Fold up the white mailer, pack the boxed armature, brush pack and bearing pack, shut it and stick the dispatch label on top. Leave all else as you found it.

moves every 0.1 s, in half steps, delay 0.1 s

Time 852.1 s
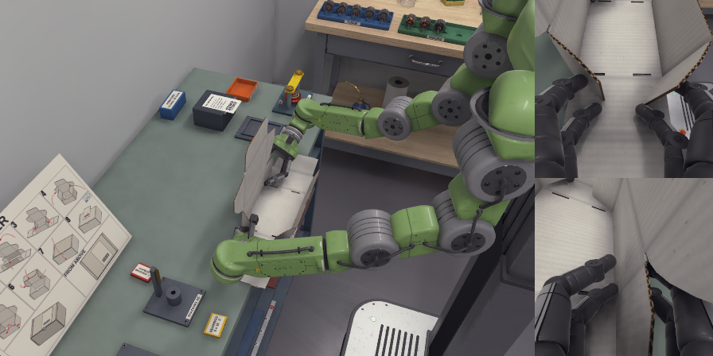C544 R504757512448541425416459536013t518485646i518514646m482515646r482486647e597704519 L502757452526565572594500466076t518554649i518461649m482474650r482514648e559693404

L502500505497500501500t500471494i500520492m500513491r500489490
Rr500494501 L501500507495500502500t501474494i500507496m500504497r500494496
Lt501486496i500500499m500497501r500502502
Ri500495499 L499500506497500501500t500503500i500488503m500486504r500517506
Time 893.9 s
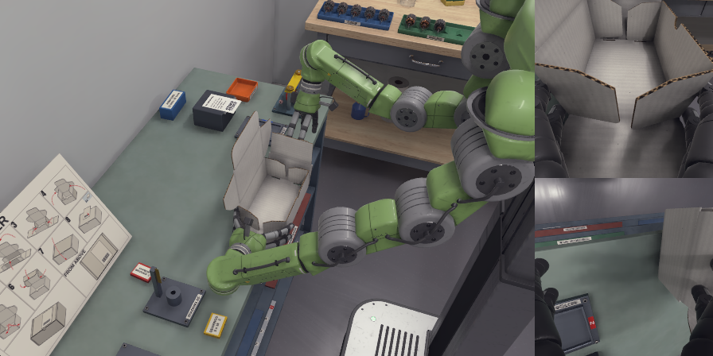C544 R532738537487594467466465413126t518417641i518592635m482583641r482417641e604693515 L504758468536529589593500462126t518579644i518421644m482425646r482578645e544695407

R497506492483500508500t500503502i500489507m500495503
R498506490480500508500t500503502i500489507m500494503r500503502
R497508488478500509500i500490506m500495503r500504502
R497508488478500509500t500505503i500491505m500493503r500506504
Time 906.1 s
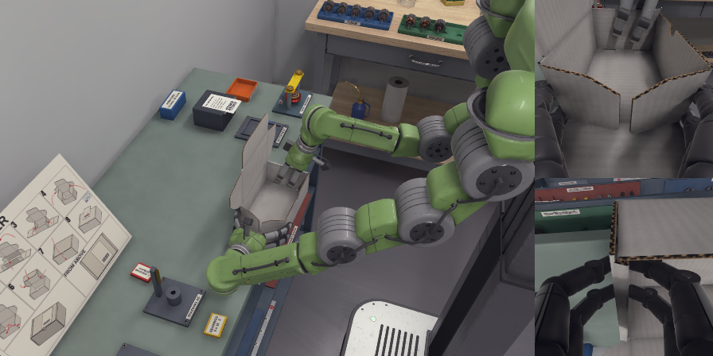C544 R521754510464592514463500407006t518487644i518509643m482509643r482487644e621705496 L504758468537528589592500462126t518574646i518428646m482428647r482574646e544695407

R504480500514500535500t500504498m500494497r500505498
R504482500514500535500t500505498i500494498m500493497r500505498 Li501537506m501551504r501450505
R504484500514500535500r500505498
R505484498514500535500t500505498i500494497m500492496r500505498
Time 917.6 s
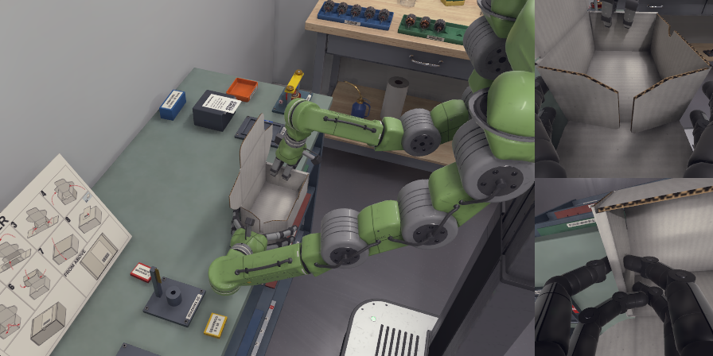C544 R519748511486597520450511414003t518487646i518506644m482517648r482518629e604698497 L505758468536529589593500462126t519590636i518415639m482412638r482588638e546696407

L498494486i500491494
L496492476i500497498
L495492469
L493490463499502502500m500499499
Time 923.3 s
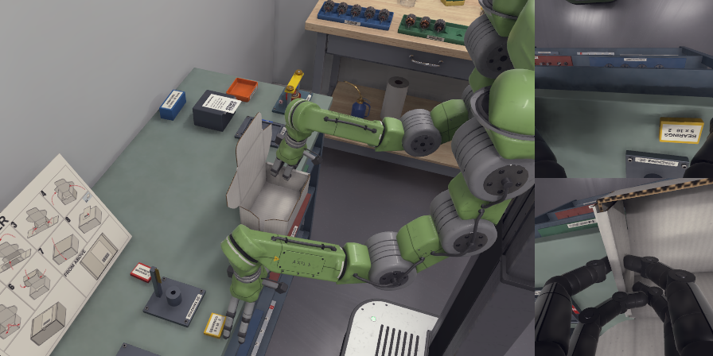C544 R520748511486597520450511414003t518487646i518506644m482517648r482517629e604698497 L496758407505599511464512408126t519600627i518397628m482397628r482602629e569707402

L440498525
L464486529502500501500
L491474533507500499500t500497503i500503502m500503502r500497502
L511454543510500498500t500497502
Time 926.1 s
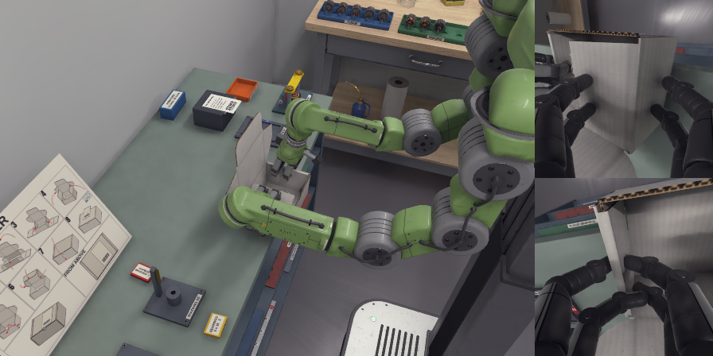C544 R520748511486597520451511414003t518487646i518506644m482517648r482517629e604698497 L506746470524576561472565429066t519545649i518463650m482463650r482542650e566703412

Lt500503498i500487497m500487497r500504497
Lt500505498i500479498m500479498r500506497
Lt500507499i500475499m500475499r500508498
Lt500502499i500485498m500491500
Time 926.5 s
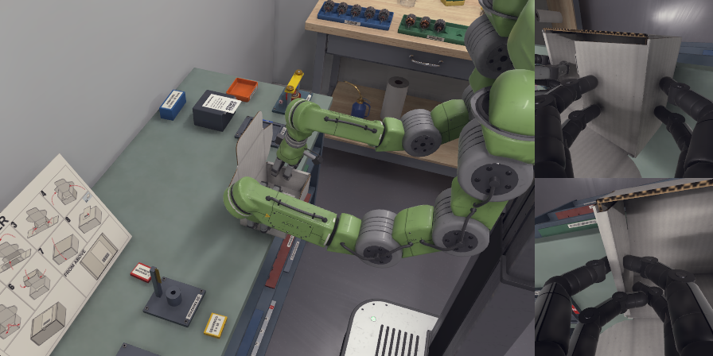C544 R520748511486597520451511414003t518486646i518506644m482517648r482517629e604698497 L507746472522578558471562427077t519548646i518455647m482456646r482548646e566703413

Li500491498m500500501
L501502503t500497500i500499500m500504501r500498500
Lt500491501i500512502m500510501r500489501
Lt500491501i500515502m500510500r500488501
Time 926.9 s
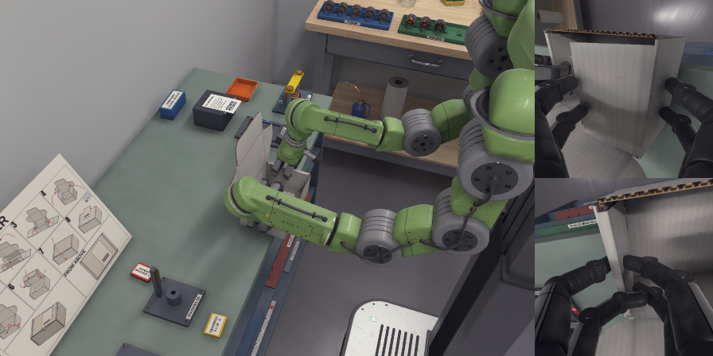C544 R520748511486597520451511414003t518486646i518506644m482517648r482517629e604698497 L507746472523578559471563428088t519550646i518445645m482451647r482550646e566703413

hold
Lt500493500i500507500
Li500503500m500502500
Lt500495500
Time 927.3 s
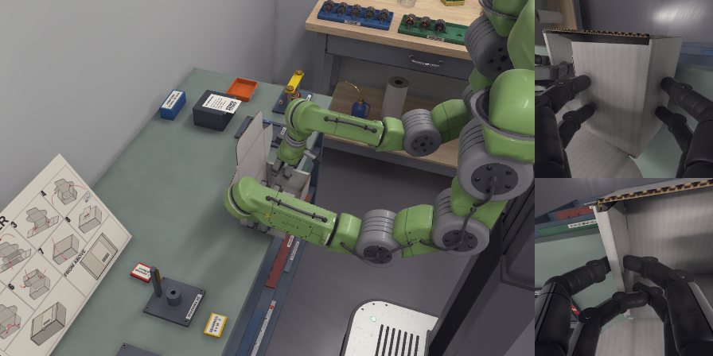C544 R520748511487597520451511414003t518486646i518505644m482517648r482517629e604698497 L507746472523578558471563428072t519546647i518458647m482458647r482545646e566703413

L503500508500500500500i500501500r500494500
L504502511492500503500t500498500r500497500
L503508517481502507500t500499500r500499500
L503510517473502510500t500495500i500506500m500506500r500493500
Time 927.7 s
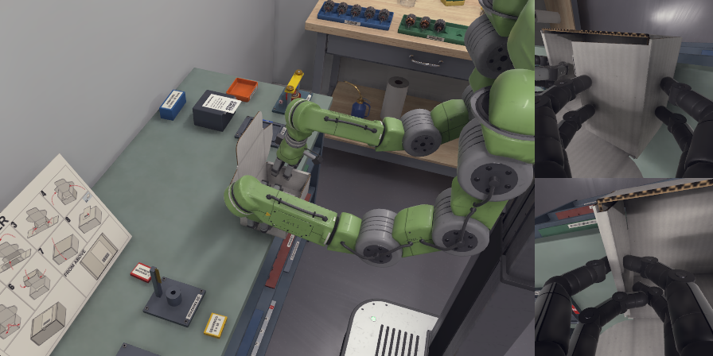C544 R520748511487597520451511414003t518486646i518505644m482517648r482517629e604698497 L507746472521581554470558425071t519546646i518458647m482459647r482546646e566702414

L504510515473502511500t500492500i500508499m500509499r500488500
L503512512472500513500t500491500
L504512511473500511500m500505500
L502512510473500511500t500494500i500502500
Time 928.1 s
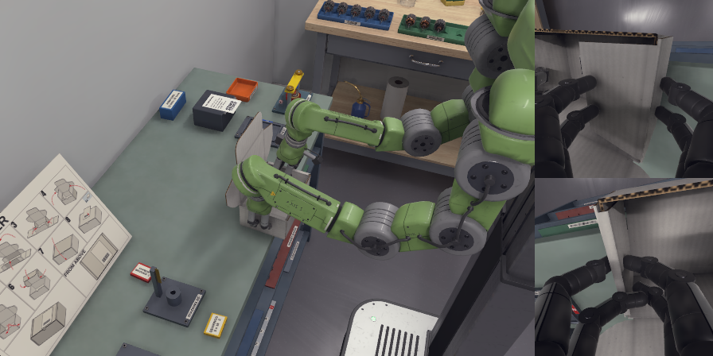C544 R520748511486597520451511414003t518486646i518506644m482517648r482517629e604698497 L507749473515591538466541416064t519544647i518464646m482464646r482544646e567702418

L503512508473500511500i500502500m500501500
L503512508473500511500
L502514505475500510500
L501516503480500508500
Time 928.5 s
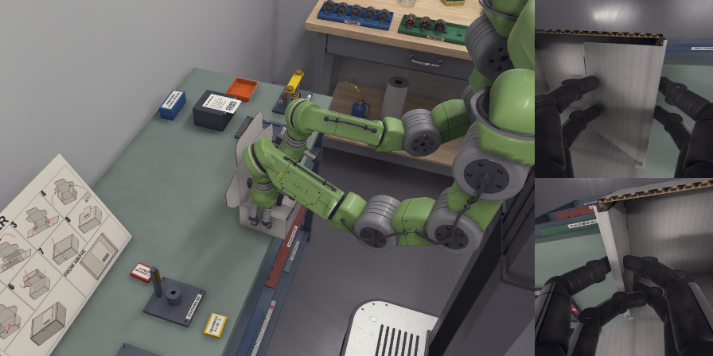C544 R520748511486597520451511414003t518486646i518506644m482517648r482517629e604698497 L507751473506598516463517409058t519540647i518467646m482466646r482540646e568701423

L500518500484500506500i500501500r500496500
L498514499488500503500m500501500
Lt500493499i500508499m500509499r500491499
Lt500493499r500491499
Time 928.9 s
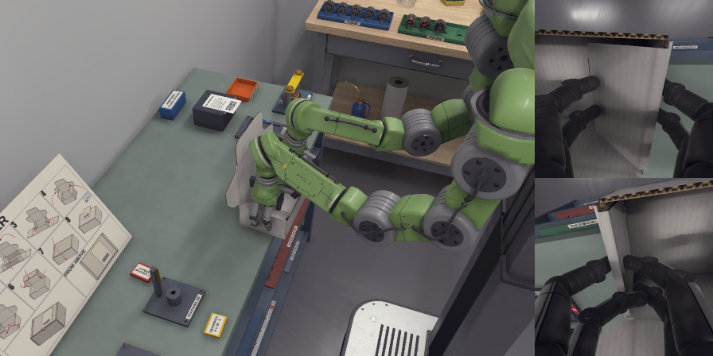C544 R520748511486597520451511414003t518486646i518506644m482517648r482517629e604698497 L507754473503600506463507408056t519538647i518467646m482466646r482537647e568700425

Lt500493499r500491499
Lt500493499i500505499m500506499r500490498
Lt500493499i500505500m500506499r500489498
L499504502496500503500t500493499i500506500m500507499r500488498
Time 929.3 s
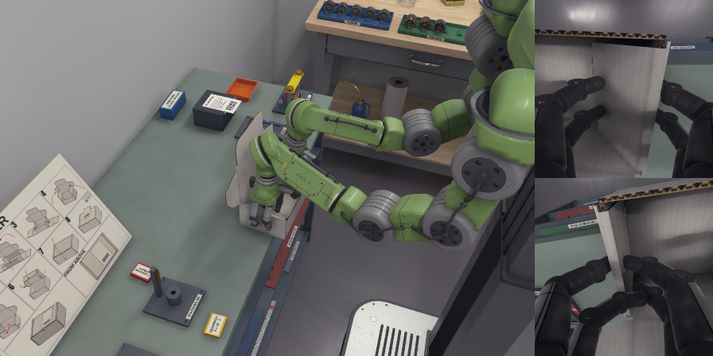C544 R520748511486597520451511414003t518486646i518506644m482517648r482517629e604698497 L507754472503600506462506408046t519535646i518473645m482472646r482534646e567700425

L500510500491500505500t500492499i500506499m500507499r500487498
L498512499488500506500t500488498i500511498m500512498r500483497
L499514497489500504500t500487498i500512497m500513497r500482497
L499514497492502503500t500487497i500513496m500514496r500482496
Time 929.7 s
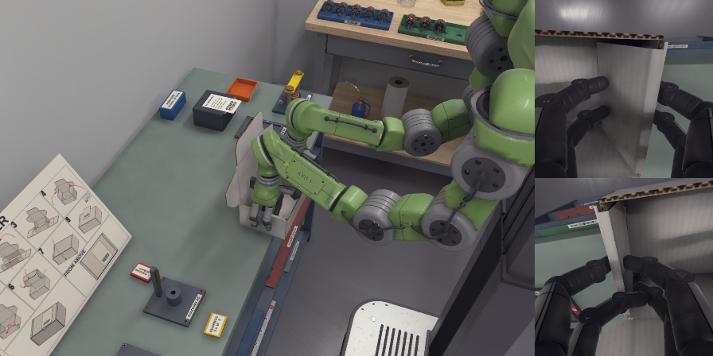C544 R520748511486597520451511414003t518486646i518506644m482517648r482517629e604698497 L506755471500600500462500407035t519529646i518478645m482478645r482529645e568701426

L497514496495502502500t500487497i500512496m500512496r500481495
L497512496495500502500t500487497i500510497m500511497r500481494
L498512495t500488497i500511497m500512496r500481494
L497514492497500501500i500513496m500514495r500481494
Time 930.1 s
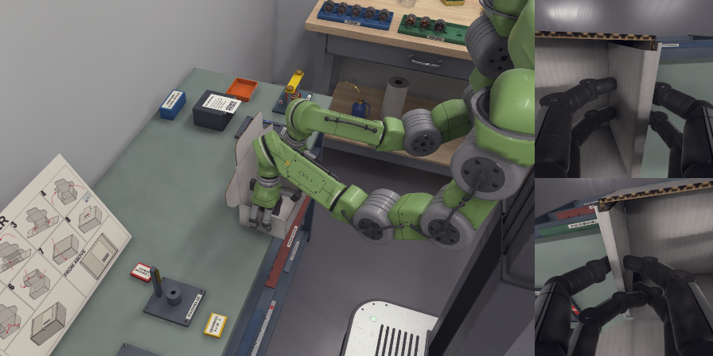C544 R520748511486597520450511414003t518486646i518506644m482517648r482517629e604698497 L506757470497600494462494408020t519521645i518485643m482485643r482521644e568701427

L496514489t500488496i500515495m500516494r500481493
L496514489t500488496i500516495m500517494r500480493
L496514489t500488496i500518494m500519493
Lt500487496i500519493m500520492r500479492
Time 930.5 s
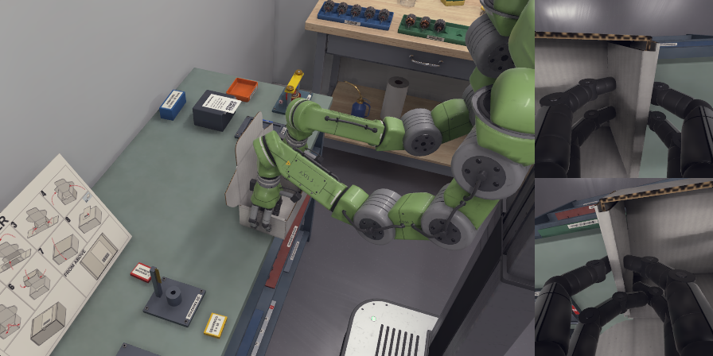C544 R520748511486597520450511414003t518486646i518506644m482517648r482517629e604698497 L505757469497600495462494408018t519519645i518485643m482484644r482519644e568701426

Lt500487495i500521491m500522490r500478491
Lt500486494i500522490m500523489r500477490
Lt500486494i500524490m500525489r500477490
Lt500485494i500524490m500525489r500476489
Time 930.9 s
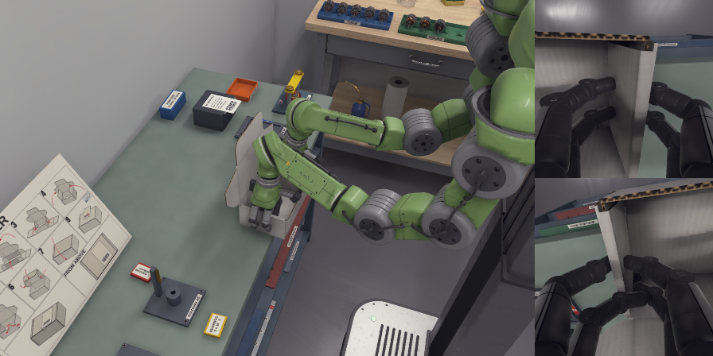C544 R520748511486597520450511414003t518486646i518506644m482517648r482517629e604698497 L505757469497600495462494408017t519518644i518485643m482485643r482518644e568701426

Lt500486494i500520491r500477489
Lt500484494i500519492m500520491r500475489
Lt500484493i500520491m500521490r500474488
Lt500489496i500514494m500514494r500483493
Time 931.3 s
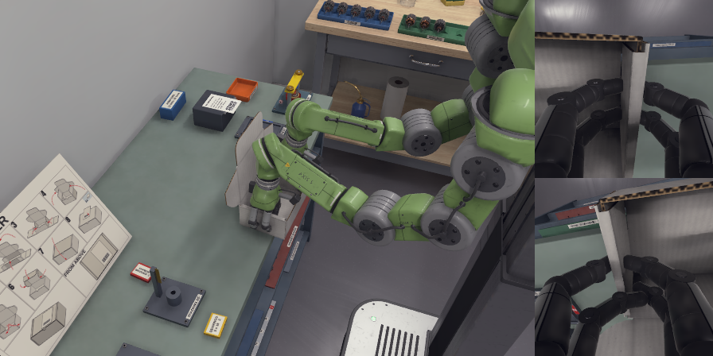C544 R520748511486597520451511414003t518486646i518506644m482517648r482517629e604698497 L505757468497600494462493408003t519513643i518493641m482493642r482512643e568701426

L500508500t500498499i500504498m500504498r500496498
L500506500t500501499i500500499m500500499r500501499
L500504500t500502499i500499499m500499499r500501499
L500502500t500502499i500498499m500498499r500502499
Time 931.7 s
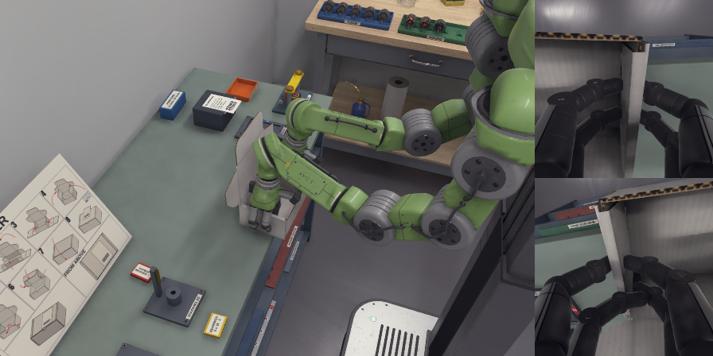C544 R520748511486597520451511414003t518486646i518506644m482517648r482517629e605698497 L505757468497600494462493408007t519515643i518492642m482492642r482514643e568701426

L500500500t500502500i500498500m500498500r500502500
L500498500t500502500i500497500m500497500r500503500
Lt500501500i500498500m500498500r500501500
L497498501i500498501m500498501r500501501
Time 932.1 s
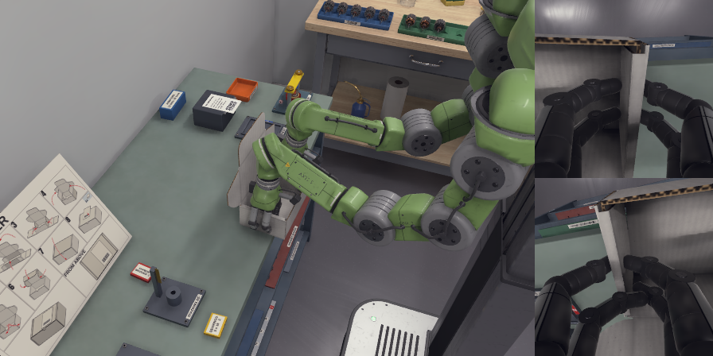C544 R520748511486597520451511414003t518486646i518506644m482517648r482517629e605698497 L505757467497600494462493408012t519517643i518489641m482489641r482517643e568701426

Lt500503502i500492503m500492503r500504502
Lt500505503i500489504m500490504r500506503
Lt500506503i500490503m500490503r500506502
Lt500505502i500493502m500493502r500504502
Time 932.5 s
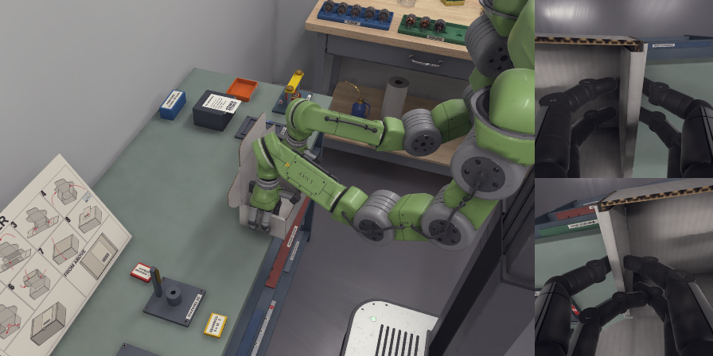C544 R520748511486597520451511414003t518486646i518506644m482517648r482517629e605698497 L505757467497600494462493408024t519521645i518481645m482481645r482521645e568701426

L500502500r500503501
Li500497501r500502501
hold
Lm500499501
hold
Lr500499500
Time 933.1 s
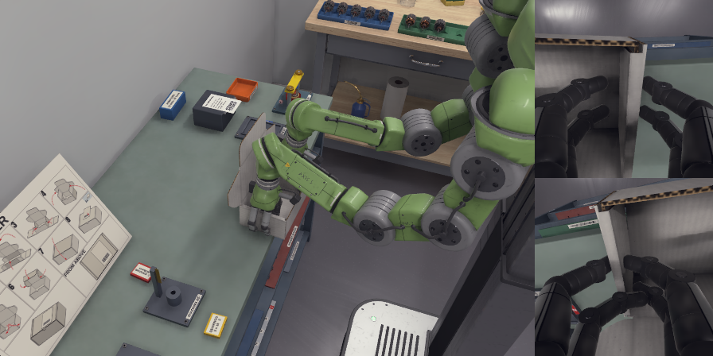C544 R520748511486597520451511414003t518486646i518506644m482517648r482517629e605698497 L505757467497600494462493408034t519525646i518475646m482475647r482525647e568701426

R506524501499500497500 L496502500504500497500t500496500i500504500m500505500r500495500
R508516502500500500500 L494500499512502494500
R509514500504498506500 L494500499512502494500t500496500i500504500m500506500r500495500
R510510498507496514500 Lt500496500i500504500m500505500r500495500
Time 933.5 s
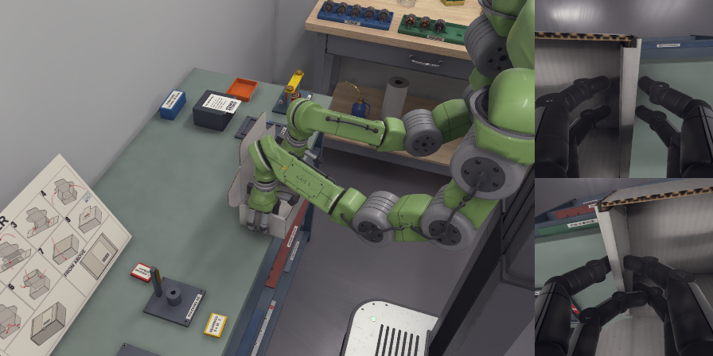C544 R520748511483596521451511413003t518486646i518506644m482517648r482517630e607699496 L504757467500600499461499408026t519521646i518479646m482480647r482520647e567701424

R512508499507496523500 Lt500496500i500504500m500505500r500495500
R513508500510494531500 Lt500496500i500504500m500505500r500495500
R514508498511492536500 Lt500496500i500504500m500505500r500495500
R514508498512490539500 Lt500496500i500504500m500505500r500495500
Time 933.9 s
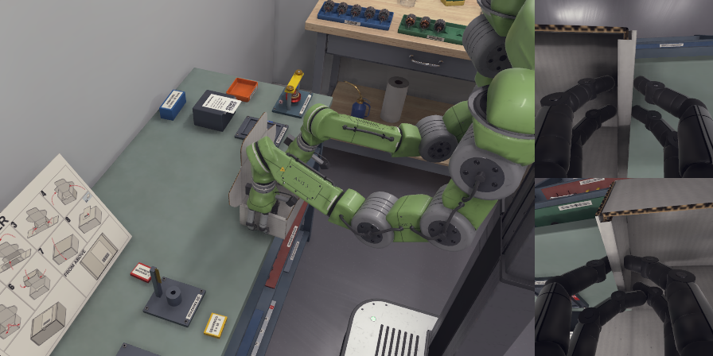C544 R521748511466591525453507412003t518487645i518506644m482517648r482516631e616703496 L504757467500600500461500408018t519516646i518483646m482485647r482515647e567701424

R513508500512490541500 Lt500496500i500504500m500506500r500495500
R513510502513492542500 Lt500496500i500504500m500506500r500495500
R511508501513492537500 Lt500496500i500504500m500501499r500500499
R512508499511492532500 Lt500496500i500504500m500500499r500500499
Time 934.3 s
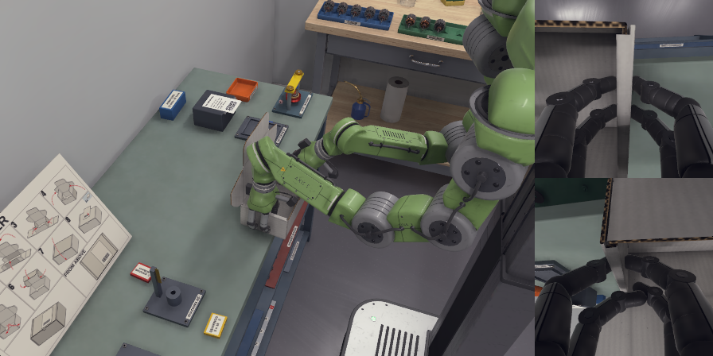C544 R522747511438572530458501409003t518487645i518506644m482517648r482516631e638707496 L504757467500600500461500408008t519511647i518487646m482489648r482512647e567701424

R511506501509494524500 Lt500501500i500505500
R508504502506496516500 Lt500494497i500508496m500512495r500489496
R504504502505498509500 Lt500486493i500520490m500524489r500478490
Rt500518491i500473484r500504502 Lt500478488i500529482m500533481r500469482
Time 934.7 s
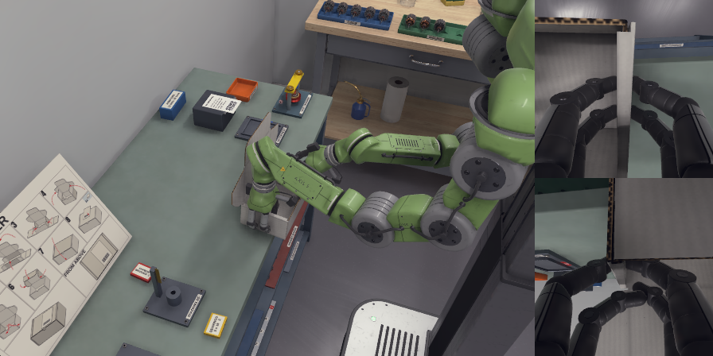C544 R523746511429563531461500408003t519488645i518507644m482517648r482516631e645708497 L504757467500600500461500408005t519510646i518490646m482490646r482510646e567701424

Lr500469482
R504504500
hold
hold
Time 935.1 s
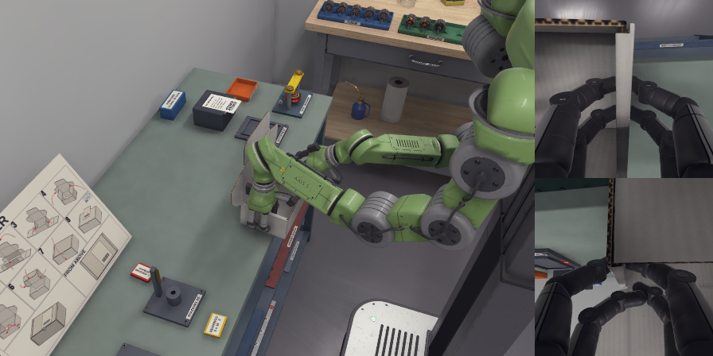C544 R523746511428563531461500408003t519488645i518507644m482517648r482516631e645708497 L504757468500600500461500408003t519509645i518490645m482490646r482509646e567701424

L503498499
L504498497
hold
hold
R501498498500500500500
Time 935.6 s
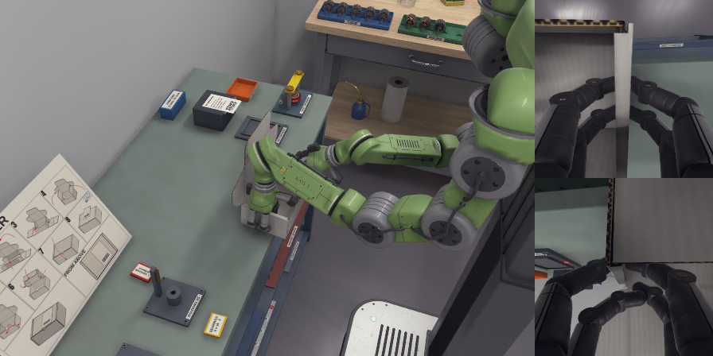C544 R523746511428563531461500408003t519488645i518507644m482517648r482516631e645708497 L504757467500600500461500408003t519509645i518490646m482490646r482509646e568701424

hold
R502500501
hold
R503500499 L503498499
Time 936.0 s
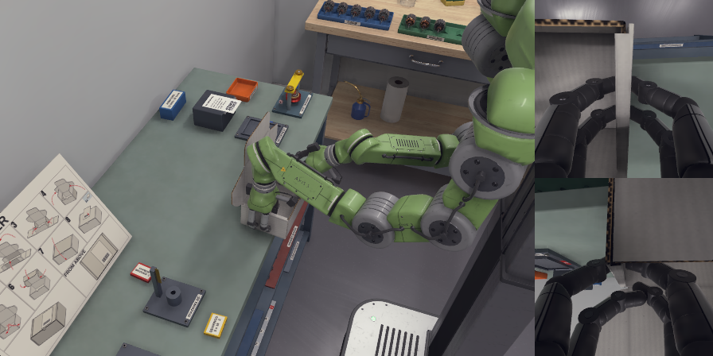C544 R523746511429563531461500408003t519488645i518507644m482517648r482516631e645708497 L504757467500600500461500408003t519509645i518490645m482490646r482509646e568701424

hold
hold
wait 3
Rt500513495i500480490m500473488r500502501
Rt500504499i500494498m500492498r500501500
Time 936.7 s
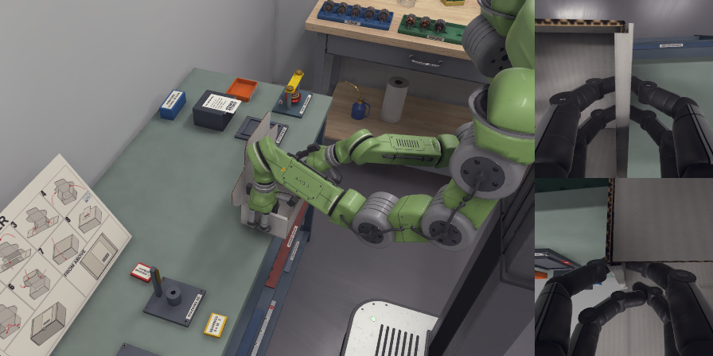C544 R523746511429563531461500408003t519487645i518507644m482517648r482516631e645708497 L504757467500600500461500408003t519509645i518490645m482490646r482509646e568701424

Rt500499500i500501500m500501501r500499500
Ri500501500m500502501r500499500
Rt500499499i500501499m500502499r500497500
Rt500498499i500502499m500502499 Li500529483m500531483
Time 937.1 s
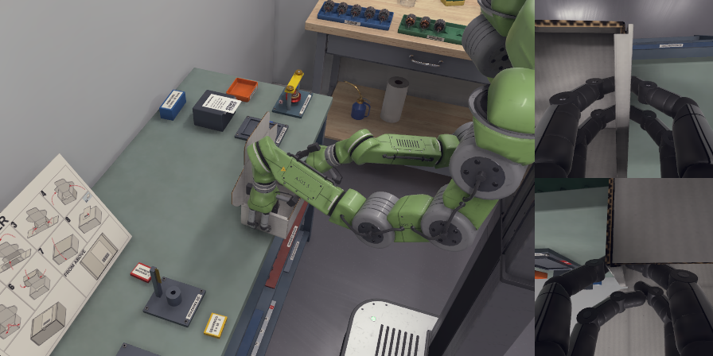C544 R523746511428563531461500408007t519485646i518509645m482520650r482515631e645708497 L504757467500600500461500408003t519509645i518490645m482490646r482509646e568701424

Rt500493500i500508500m500505499r500488506
Rt500487501i500517502m500509499r500471512
R501496498t500488501i500516502m500508498r500467513
Rt500494500m500504498r500473509
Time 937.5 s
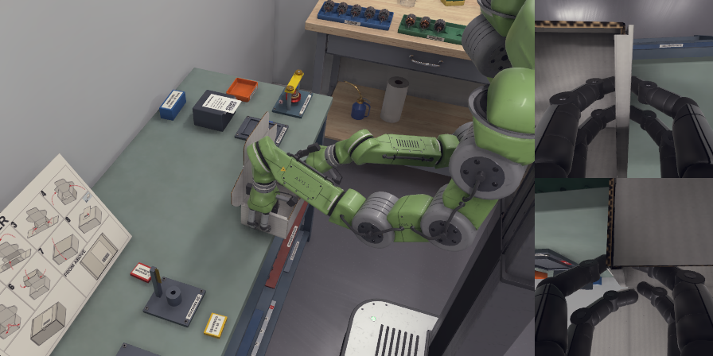C544 R523746511428563531461500408028t519476646i518520645m482526648r482496639e645708497 L504757467500600500461500408003t519509645i518490645m482490646r482510646e568701424

Rt500499501r500483505
Rr500491502
Rr500495501
hold
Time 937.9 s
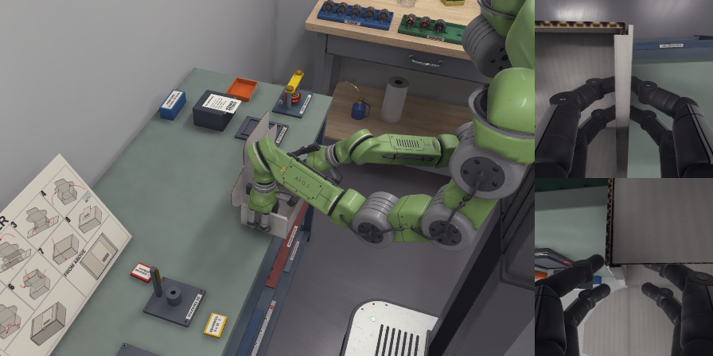C544 R523746511428563531461500408038t519472647i518527646m482528647r482474646e645708497 L504757467500600500461500408003t519509645i518490645m482491646r482510646e568701424

Rt500499500
hold
Rr500499500
R503498499
R504490502 L501500498
R504478502498498499500
R502464501497498492500 L500500500
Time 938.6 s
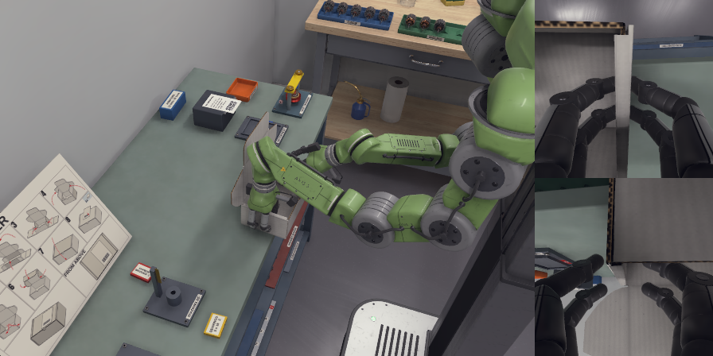C544 R523745511428563530461500408039t519472647i518527646m482528647r482472646e645708497 L504757467500600500461500408003t519509645i518490645m482491646r482510646e568701424

R498452499493500486500 L496500500
R498450499492500480500 L488500501
R498452499490500475500 L480498504500498500500
R498460499490500471500 L471496506501496503500
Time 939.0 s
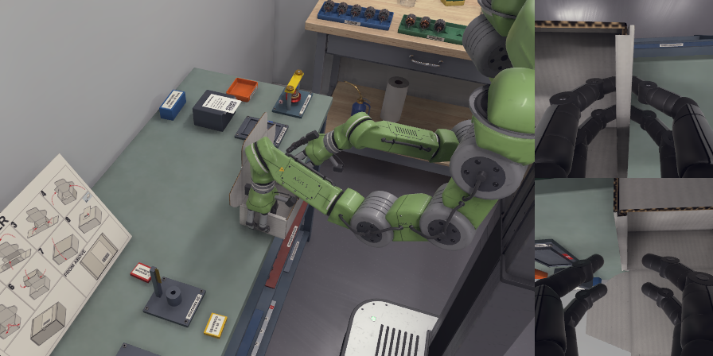C544 R523737511434570527461500408039t519472647i518527646m482528647r482472646e640706496 L503758468500600500461500408003t519509645i518490645m482490646r482509646e566701425

R497466501488500470500 L463498504501496503500
R500476500487500472500 L460498505500496500500
R500484500489500473500 L459498507500496500500r500469481
R500490500492500479500 L462498506499496502500
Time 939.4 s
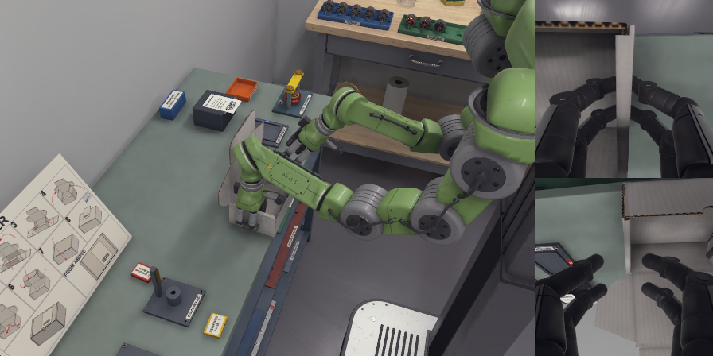C544 R523730511450584520461499408039t519472647i518527646m482528647r482472646e628702496 L495758469501600500464500407003t519509645i518490645m482490646r482509646e560698428

R500492500493500486500 L466498506501496503500
R502496501497502492500 L476496504501496503500
L484496501
R504498497500500500500 L490498502
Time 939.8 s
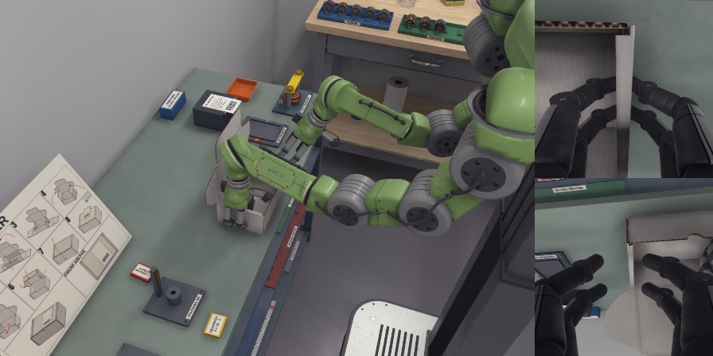C544 R523729511461590517461500408039t519472647i518527646m482528647r482472646e620698496 L487758470500600500467500406003t519509645i518490645m482490646r482509646e553693431

L497498501t500486493i500521489m500522489r500477488
Lt500496498i500507497m500507497r500493497
Lt500501500i500499500m500499500r500501500
Lt500501500i500499500m500499500r500501500
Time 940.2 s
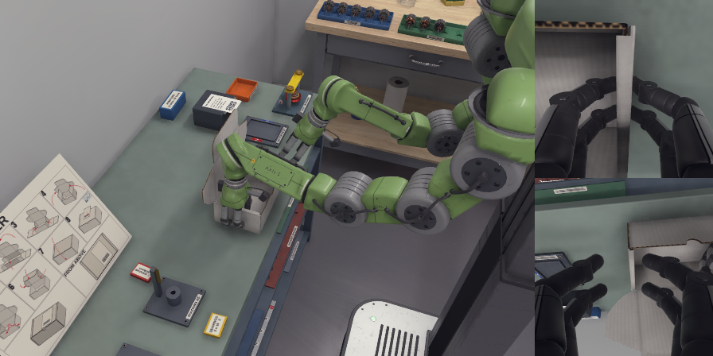C544 R523729511461590517461500408039t519472647i518527646m482528647r482472646e621698496 L486758471500600500467500406004t519510646i518490646m482490647r482510646e552693431

Lt500501500i500498500m500499500r500501500
Lt500502500i500498500m500498500r500501500
Lt500506500i500494500m500492499r500506499
Lt500513500i500488500m500487499r500512499
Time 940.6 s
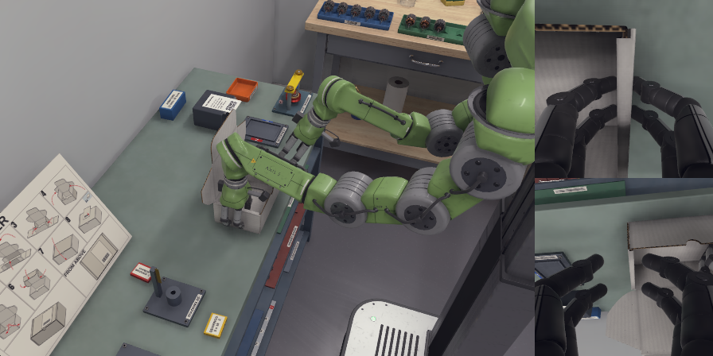C544 R523729511461590517461500408039t519472647i518527646m482528647r482472646e621698496 L486758471500600500467500406010t519513646i518486646m482487647r482513647e552693431

Lt500514500i500487500m500486499r500514500
Lr500511501
Lt500504501
Li500497501m500498501
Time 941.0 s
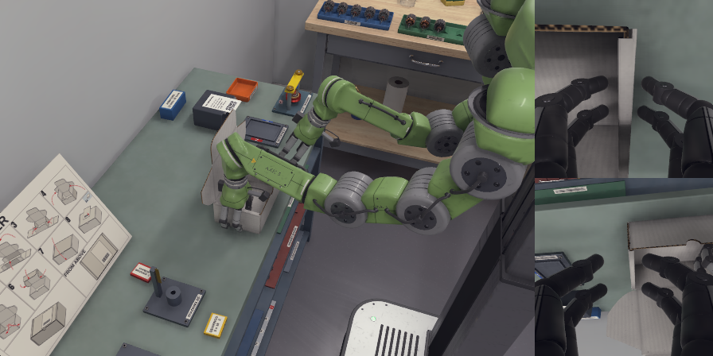C544 R523729511461590517461500408039t519472647i518527646m482528647r482472646e621698496 L486757471500600500467500406036t519527646i518475646m482474646r482525646e552693431

hold
L501496498
L501490498
L503478499
L503466499
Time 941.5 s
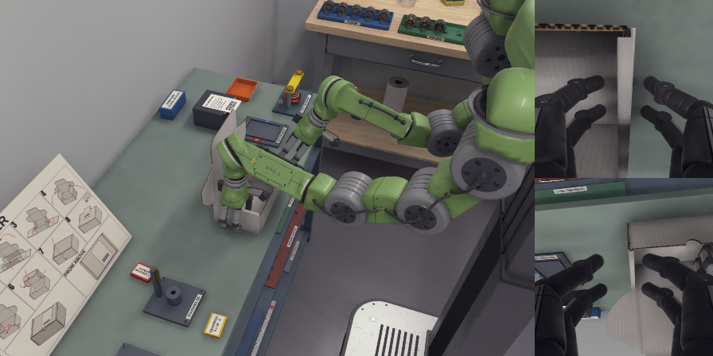C544 R523729511461590517461500408039t519472647i518527646m482528647r482472646e621698496 L486756471499600500467500406040t519528647i518471647m482472647r482528647e552692431

L503454499
L503454499
L503470499
L503490499
